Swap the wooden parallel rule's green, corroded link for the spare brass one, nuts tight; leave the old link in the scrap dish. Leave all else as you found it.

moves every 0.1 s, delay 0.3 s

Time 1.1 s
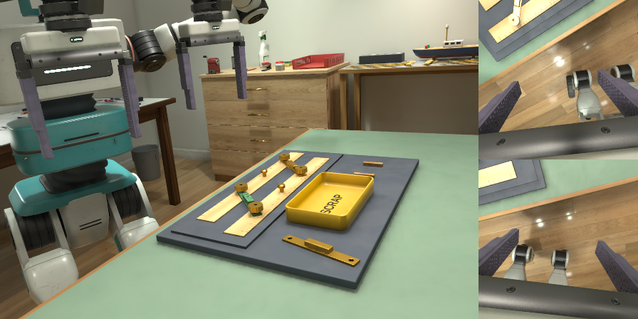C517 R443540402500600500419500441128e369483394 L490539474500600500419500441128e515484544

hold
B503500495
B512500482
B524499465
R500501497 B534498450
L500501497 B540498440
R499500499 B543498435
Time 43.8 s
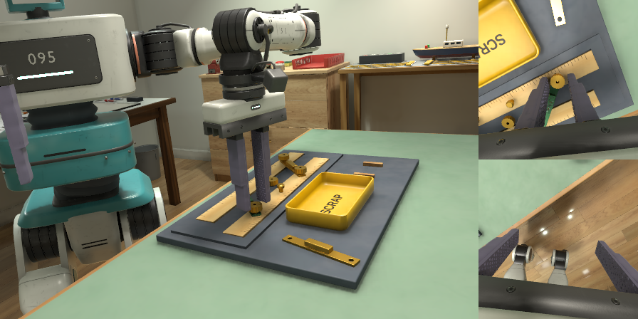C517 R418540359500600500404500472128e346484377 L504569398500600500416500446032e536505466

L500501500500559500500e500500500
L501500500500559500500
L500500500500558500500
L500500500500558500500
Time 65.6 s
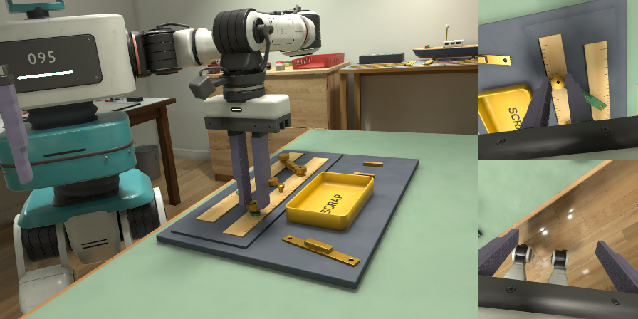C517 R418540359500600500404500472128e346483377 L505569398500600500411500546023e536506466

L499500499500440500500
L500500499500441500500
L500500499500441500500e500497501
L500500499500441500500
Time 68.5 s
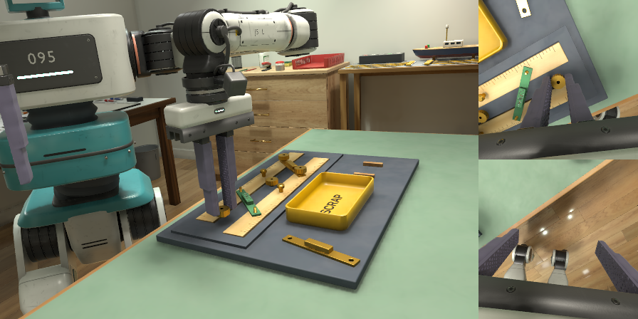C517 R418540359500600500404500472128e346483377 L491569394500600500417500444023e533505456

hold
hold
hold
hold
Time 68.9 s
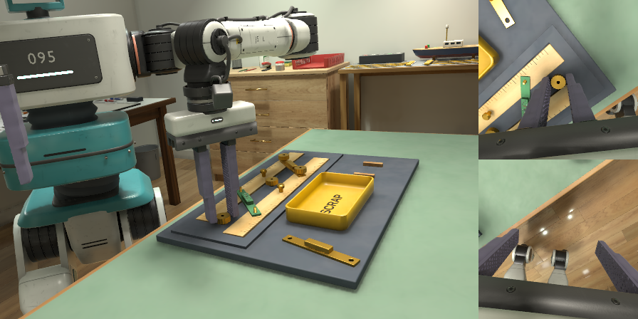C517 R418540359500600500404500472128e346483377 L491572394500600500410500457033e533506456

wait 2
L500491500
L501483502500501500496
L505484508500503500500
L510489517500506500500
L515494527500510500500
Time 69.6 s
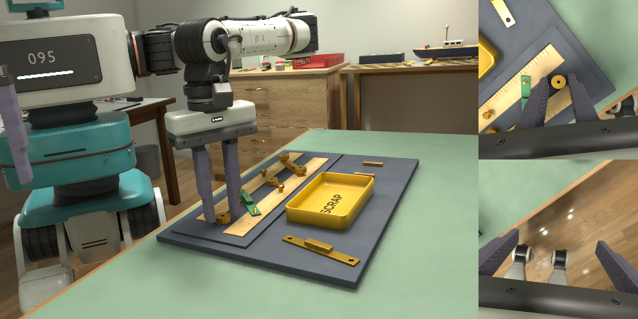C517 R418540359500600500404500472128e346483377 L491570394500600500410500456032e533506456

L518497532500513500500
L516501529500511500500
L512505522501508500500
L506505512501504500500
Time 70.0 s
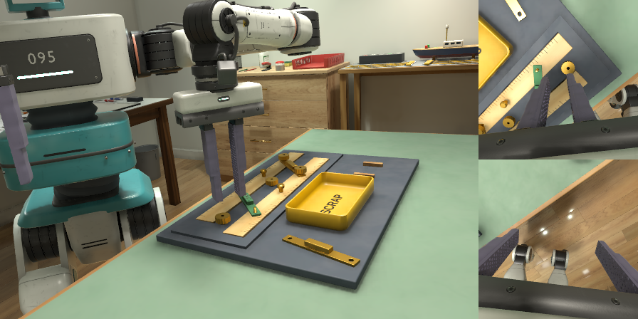C517 R418540359500600500404500472128e346483377 L496565401500600500406500465028e536505464

hold
L500500500
hold
L500501500
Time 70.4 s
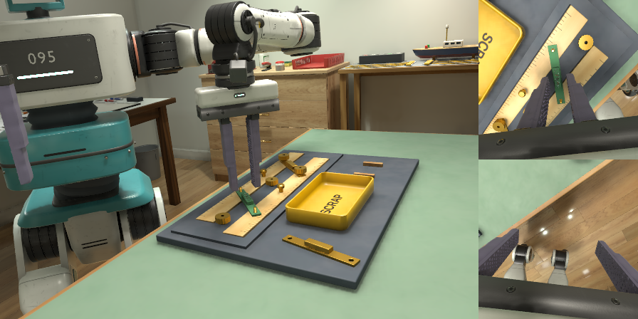C517 R418540359500600500404500472128e346483377 L501566410500600500403500477028e538506476

L501507500
L502513500
L501513500e500500502
L500510500
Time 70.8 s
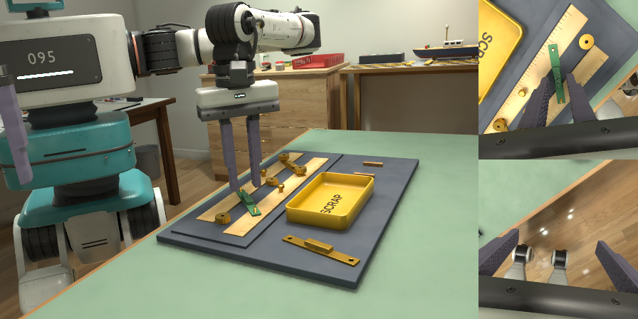C517 R418540359500600500404500472128e346483377 L501566410500600500403500477028e538506476

L500505500
hold
hold
L500500500500500500472
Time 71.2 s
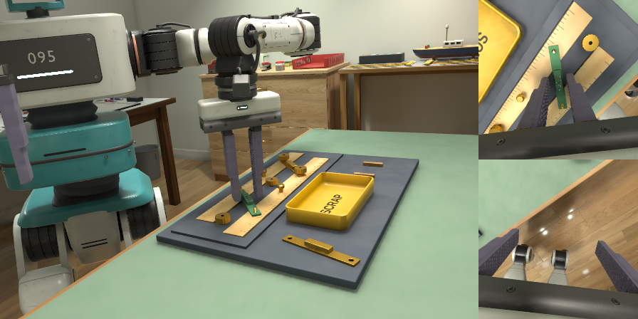C517 R418540359500600500404500472128e346483377 L502571410500600500403500477028e538506476

hold
hold
hold
hold
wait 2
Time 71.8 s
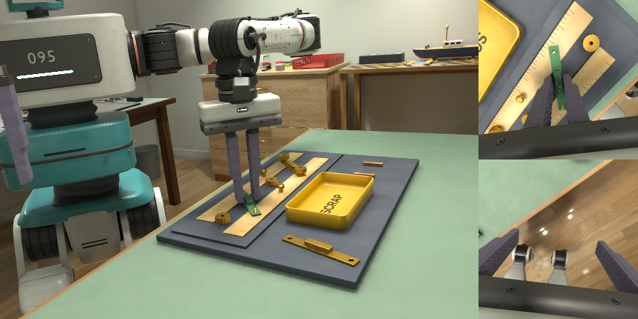C517 R418540359500600500404500472128e346483377 L502572410500600500403500477011e538507476

hold
L500496500
L500492500
L500486500
L502483499500502500500
L512483497500508500500
L525487496500516500500
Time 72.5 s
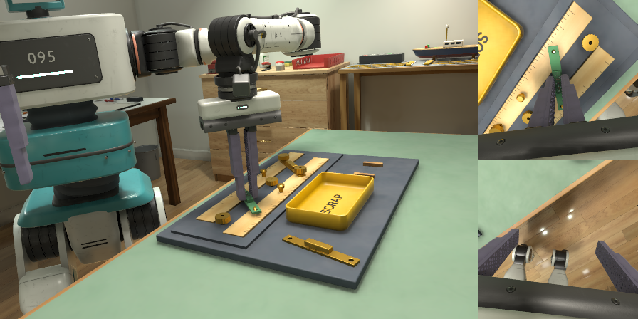C517 R418540359500600500404500472128e346483377 L502570410500600500403500477011e538506476

L539490493500524500500
L548492491500530499500
L552496491500533499500
L552500491499532499500
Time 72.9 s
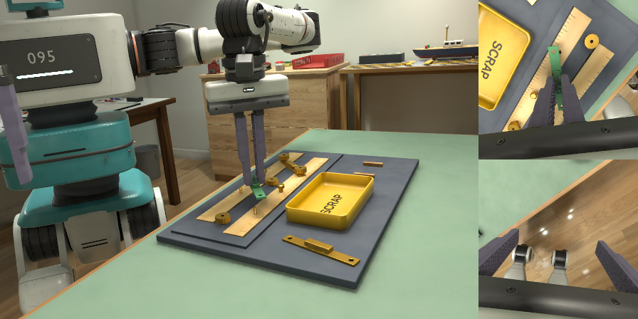C517 R418540359500600500404500472128e346483377 L507564409499600500401499489011e538505477

L543504492499527499500
L532507494500520499500
L517505497500511499500
L506502499500504499500
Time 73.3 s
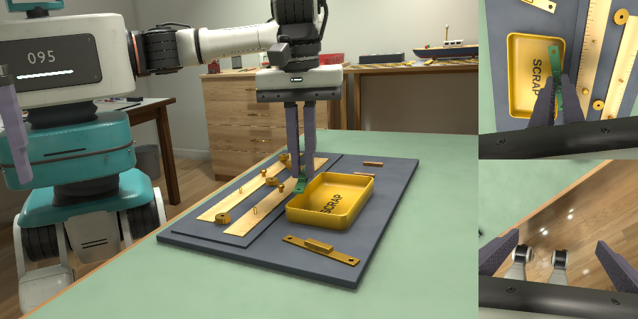C517 R418540359500600500404500472128e346483377 L529562404499600500406499535011e538505478

hold
hold
L499509500e500499502
L499517500e500501503
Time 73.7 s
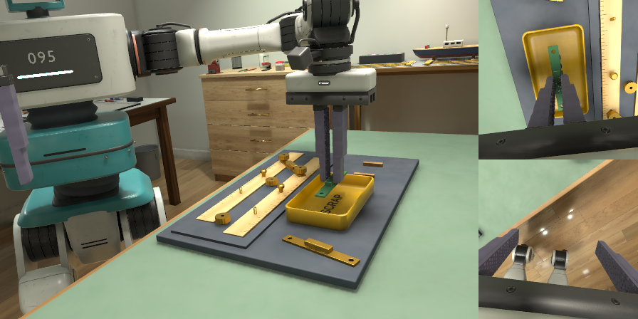C517 R418540359500600500404500472128e346483377 L537564402500600500415500553011e538506477

L500518500e500503503
L500515500499500500500e500503502
L500511500
L500507500500500500515
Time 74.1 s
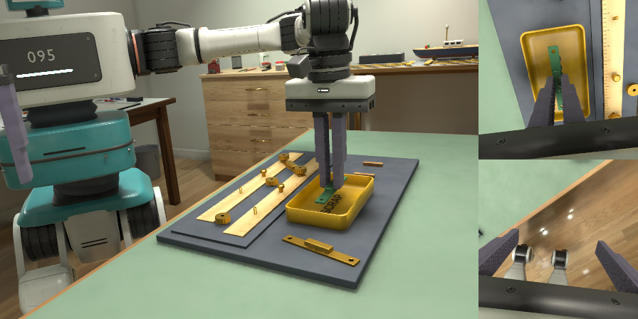C517 R418540359500600500404500472128e346483377 L537567402500600500415500553011e538506477

hold
hold
hold
hold
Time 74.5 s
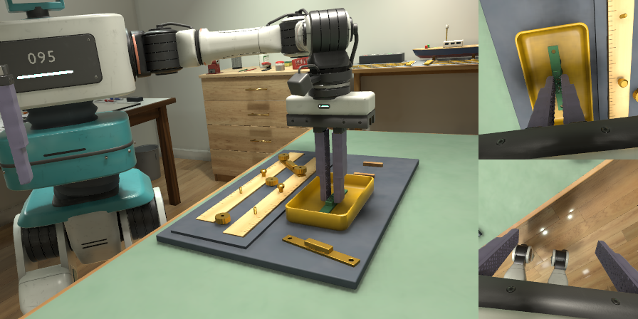C517 R418540359500600500404500472128e346483377 L537573402500600500415500553011e538507478

hold
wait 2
L500489500
L499478498500498500504
L496479488500487500500
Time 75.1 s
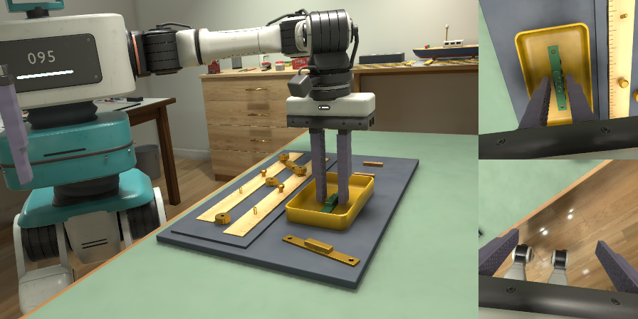C517 R418540359500600500404500472128e346483377 L537573402500600500415500553026e538507478

L492487476500473500500
L488492463500459500500
L485494453500449500500e490495455
L483498449500444500500e485493449
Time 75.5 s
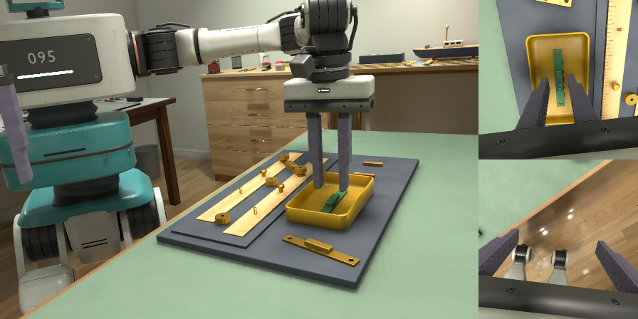C517 R418540359500600500404500472128e346483377 L536565399500600500408500540030e538506475

L483502451500445500500
L486506459500454499500
L490508470499465499500
L495506484499481500500
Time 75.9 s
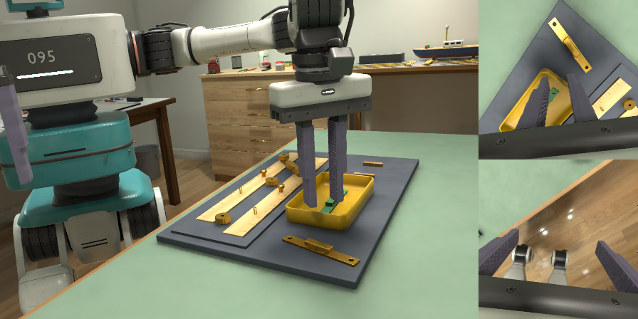C517 R418540359500600500404500472128e346483377 L528564379500600501406500465030e533504456

L499502495499494500500
hold
hold
hold
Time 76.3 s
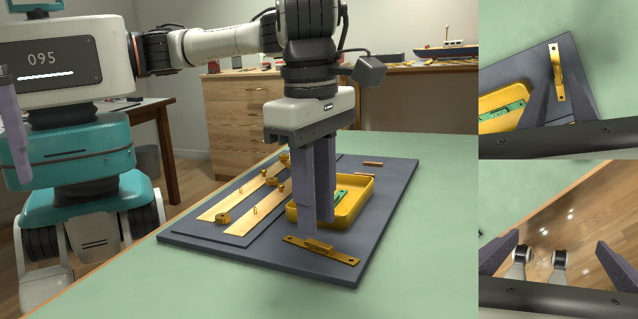C517 R418540359500600500404500472128e346483377 L524566368500600501429500430030e526504443

hold
L501510500
L501520500
L501519500
L500512500
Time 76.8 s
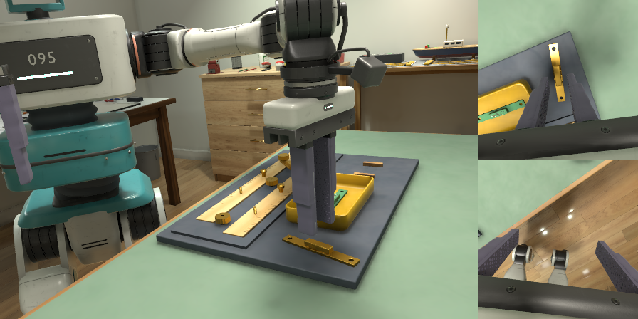C517 R418540359500600500404500472128e346483377 L524566368500600500429500430030e526504443

L499505500
hold
hold
L500500500500501500470
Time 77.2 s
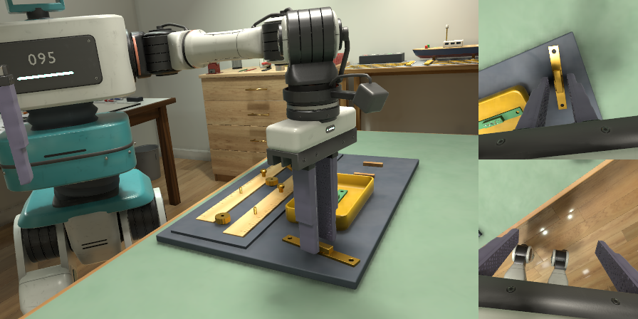C517 R418540359500600500404500472128e346483377 L525573368500600500429500430030e526508444

hold
hold
hold
hold
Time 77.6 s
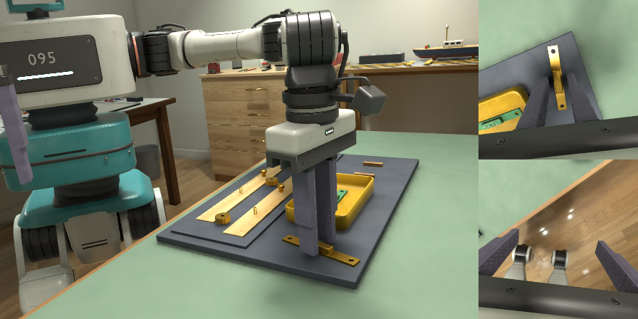C517 R418540359500600500404500472128e346483377 L524574368500600500428500430030e527508444

hold
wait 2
L500484500
L499469502e500485500
L493472511500503500500e505486510
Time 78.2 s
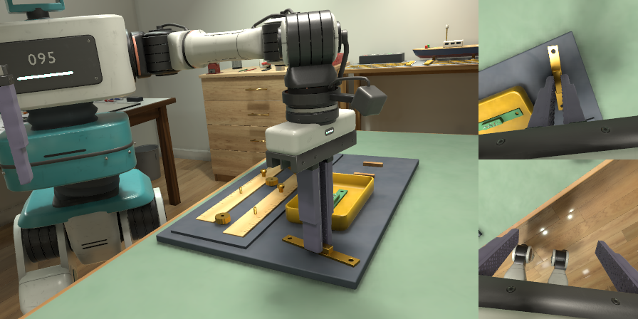C517 R418540359500600500404500472128e346483377 L524574368500600500428500430011e527508444

L487485522500508500500
L481493534500513500500
L476494542500516501500
L473497546501517501500
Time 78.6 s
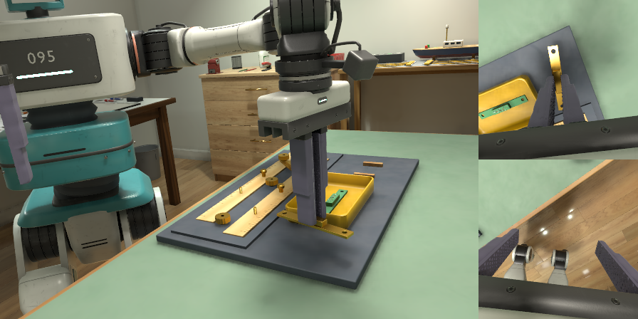C517 R418540359500600500404500472128e346483377 L522564372501600500426500433011e528503445

L473501547501517501500
L473504547501518501500e508501534
L473507546501517501500e506500533
L477509538501514501500
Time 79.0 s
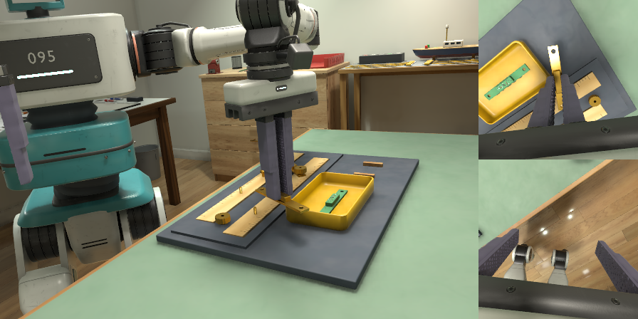C517 R418540359500600500404500472128e346483377 L513562390501600499412500452011e534504460

L483510528501511501500
L491507515
hold
L500500500501500500500
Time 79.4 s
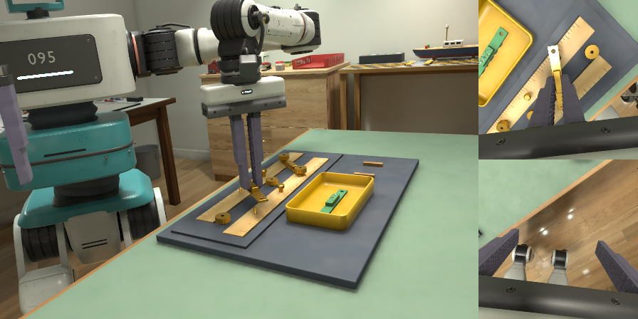C517 R418540359500600500404500472128e346483377 L503565408500600499404500474011e538505475

hold
hold
L500501499
L499503498
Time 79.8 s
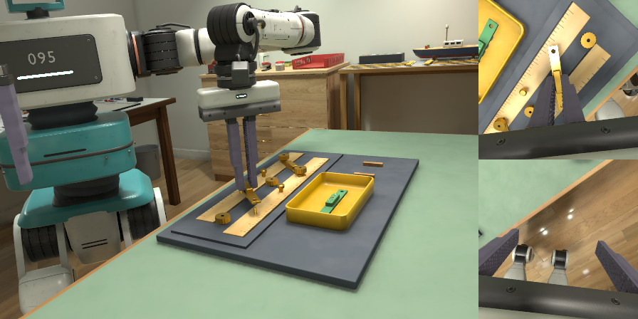C517 R418540359500600500404500472128e346483377 L502567411500600500403500477011e538506477

L499505498
L500505499
L500506500
L500507500
L500508500
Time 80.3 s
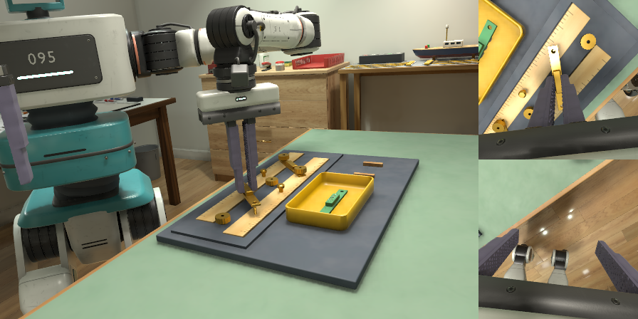C517 R418540359500600500404500472128e346483377 L502568410500600500403500477011e538506476

L500507500
hold
L500501500
hold
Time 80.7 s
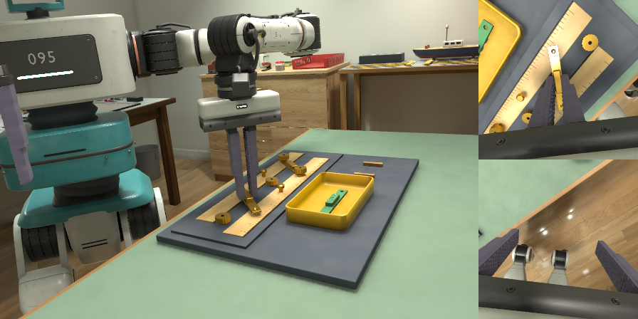C517 R418540359500600500404500472128e346483377 L502571410500600500403500477011e538507476

hold
L500501500500500500515
hold
hold
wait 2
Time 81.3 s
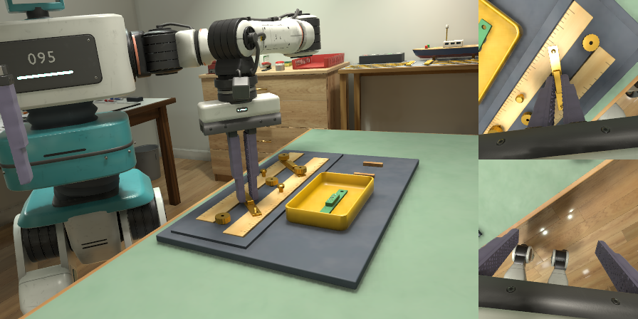C517 R418540359500600500404500472128e346483377 L502572410500600500403500477011e538507476

hold
L500495500
L500486500
L497482495500487500508
L493486487500464500500
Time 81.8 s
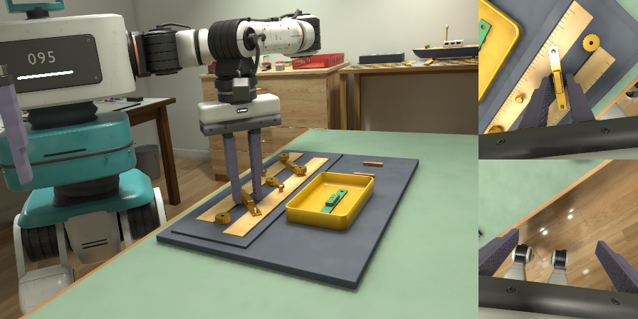C517 R418540359500600500404500472128e346483377 L502572410500600500403500477026e538507476

L487492478500449500500e496495473
L482496470500444500500e493494464
L481500468500443500500e491495463
L485505473500442500500e491497470
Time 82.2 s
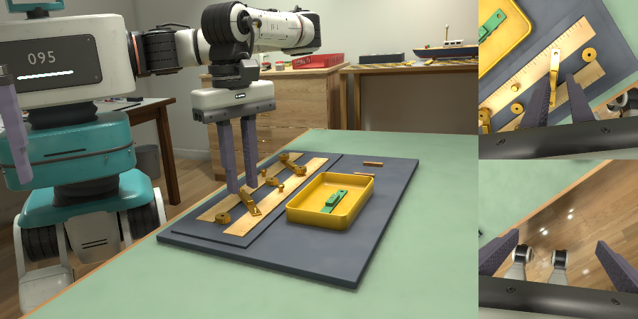C517 R418540359500600500404500472128e346483377 L499566407500600500417500444026e538506473

L491506483500455500500
L496503493499479500500
L499500499499495500500
hold
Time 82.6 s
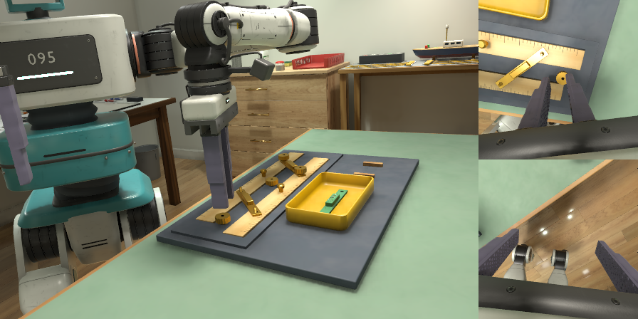C517 R418540359500600500404500472128e346483377 L492566395500600501486501401026e533504458

hold
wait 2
L500507500
L500513500
L500514500
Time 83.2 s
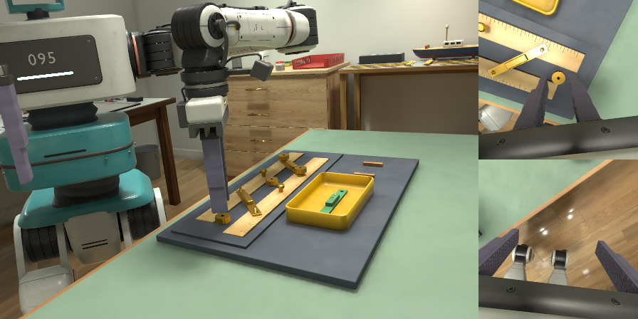C517 R418540359500600500404500472128e346483377 L491567394500600500496500400034e533504456

L500512500
L500507500
L500502500
hold
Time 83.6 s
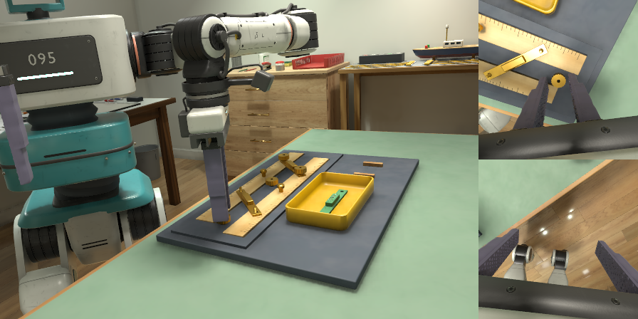C517 R418540359500600500404500472128e346484377 L491571394500600500496500400034e533505456

L500500500500500500466
hold
hold
hold
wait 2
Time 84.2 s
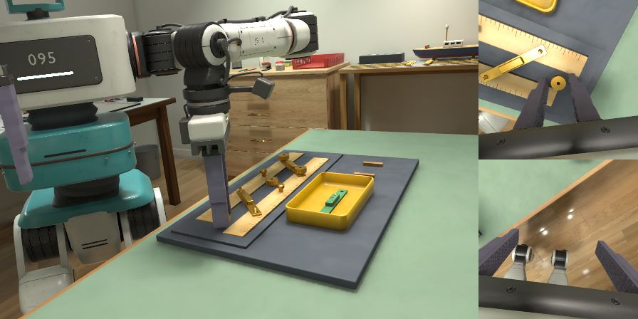C517 R418540359500600500404500472128e346484377 L491573394500600500496500400034e533506456

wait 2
L500488500
L501478501500498500500
L508479503500490500500
L516487507500481500500
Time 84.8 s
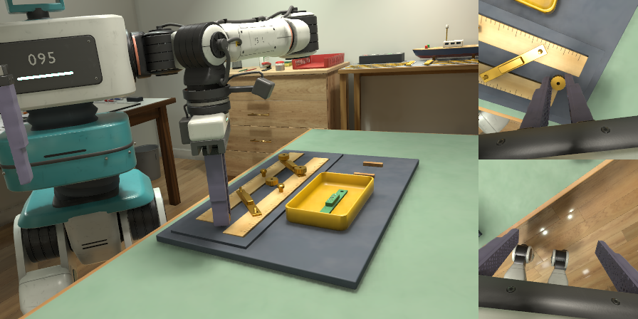C517 R418540359500600500404500472128e346483377 L491572394500600500496500400023e533506456

L525492510500472500500
L530495513500466500500
L528500511500469500500
L521504509500477500500e503499515
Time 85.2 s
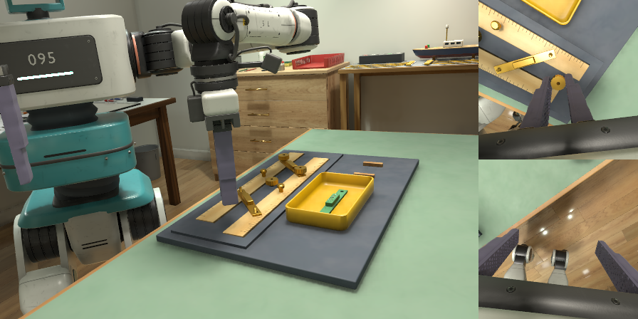C517 R418540359500600500404500472128e346484377 L496565396500600500516500401023e534504459

L511504505500488500500
L503501501500496499500
hold
hold
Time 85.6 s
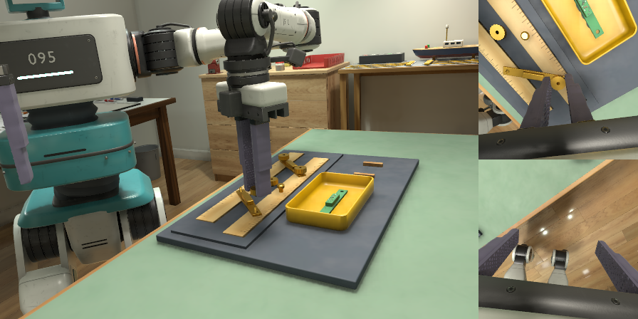C517 R418540359500600500404500472128e346483377 L507565400500600500554500416023e537504468

L495504497
L490509494
L493509495
L497506498
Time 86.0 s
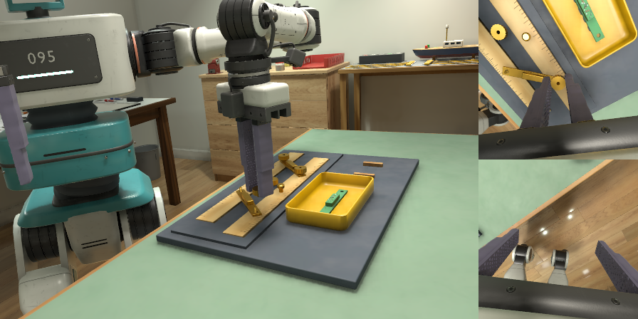C517 R418540359500600500404500472128e346483377 L507565400500600500556500417023e537504469

L500505500499500501500
L500505500
L500505500
L500505500
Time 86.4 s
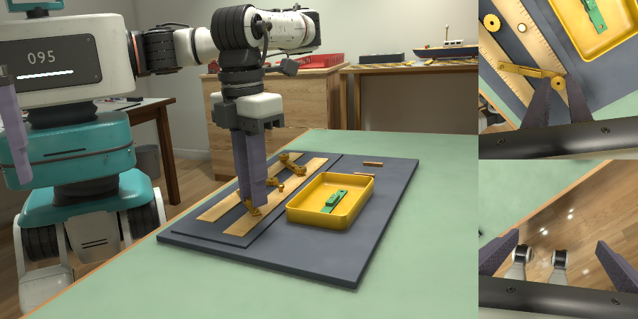C517 R418540359500600500404500472128e346483377 L504568398500600500555500417023e536505466

L500503500
hold
hold
L500501500500525500500
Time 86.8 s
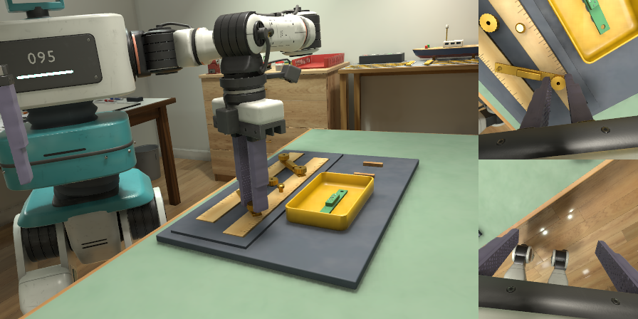C517 R418540359500600500404500472128e346483377 L504571398500600500555500417023e536506467

L500501500500549500500
L500501500500558500500e499499498
L500501500500559500500
L500501499500558500500
L500501499500558500500
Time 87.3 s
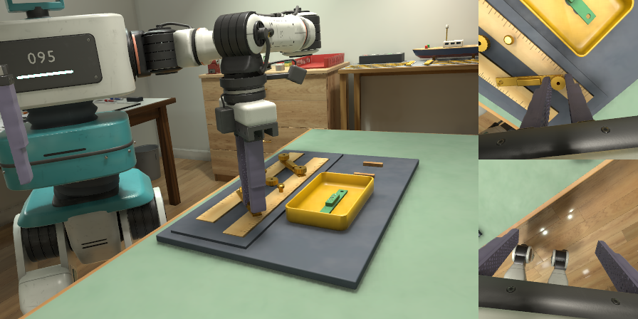C517 R418540359500600500404500472128e346483377 L504571398500600500522500403023e536506466

L500501499500559500500e500499500
L500501499500559500500
L500501499499558500500
L500501499499558500500
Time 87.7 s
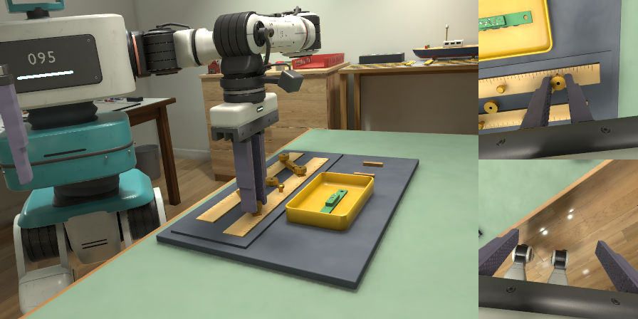C517 R418540359500600500404500472128e346483377 L504571398500600500439500421023e536506466

L499501499500559500500e500500500
L499501499500559500500
L499501499500558500500
L499501499500558500500e500500500
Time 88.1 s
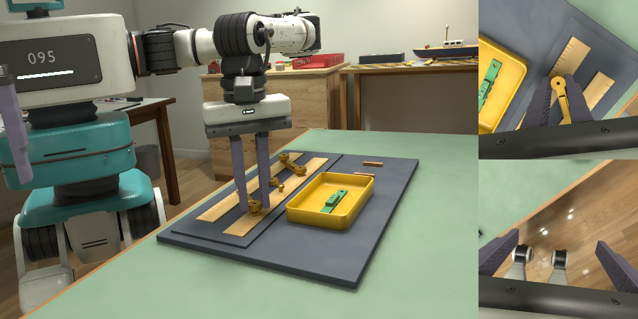C517 R418540359500600500404500472128e346483377 L504571398500600500400500497023e536507466

L499501499500559500500
L499501499500559501500
L499501499500559501500e500500501
L499502500499558500500
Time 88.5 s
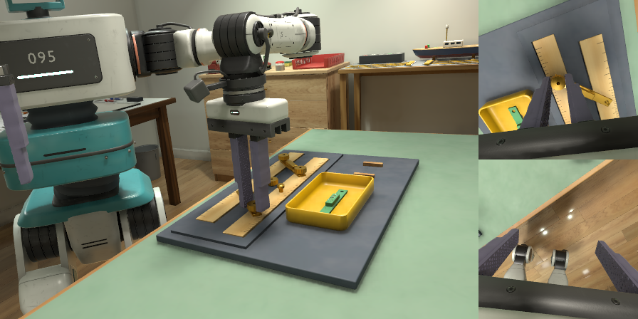C517 R418540359500600500404500472128e346483377 L504571398500600500434500575023e536507466

L499502500499558500500
L499502500500559501500e499499499
L499502500500559501500
L499501500500559500500
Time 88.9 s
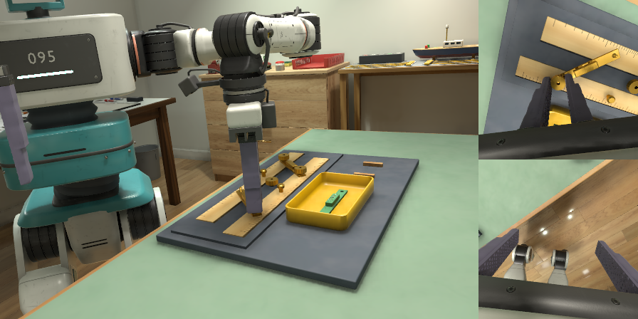C517 R418540359500600500404500472128e346483377 L505571398500600500517500599023e536507466

L499501500500559500500
L499500500500554500510
L499500500500534500509e500498501
hold
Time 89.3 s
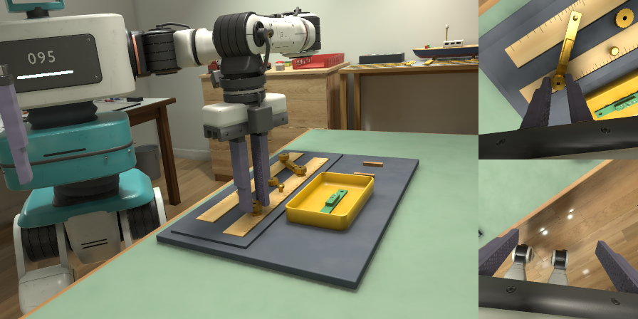C517 R418540359500600500404500472128e346483377 L504571398500600500587500549023e536507466

hold
hold
L500500500500500500500
L500499500500496500500
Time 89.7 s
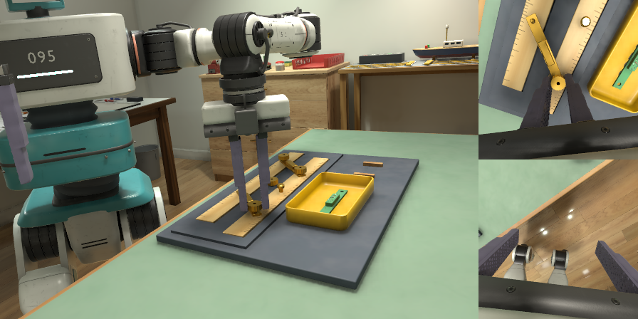C517 R418540359500600500404500472128e346483377 L504571398500600500600500499023e536507466

L500497500500475500500
L500494500500454500500
L501496500500444500500
L500498499500442500500e500497500
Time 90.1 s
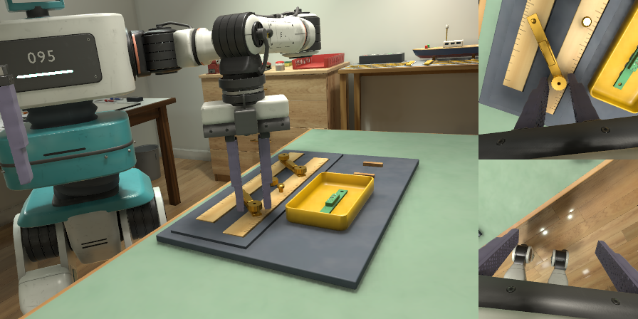C517 R418540359500600500404500472128e346483377 L504571398500600500600500501032e536507466

L500500500500441500500
L500500500500441500500
L500500500500442500500
L500500500500442500500e499497500
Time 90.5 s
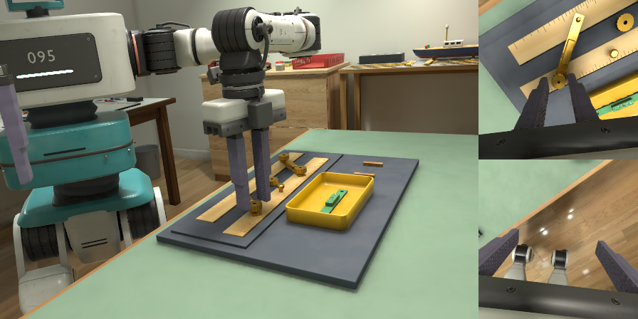C517 R418540359500600500404500472128e346483377 L504569398500600500570500571032e536506466

L500501500500442500500
L500499500500441500500
L500499500500441500500
L500500500500442500500e500499500
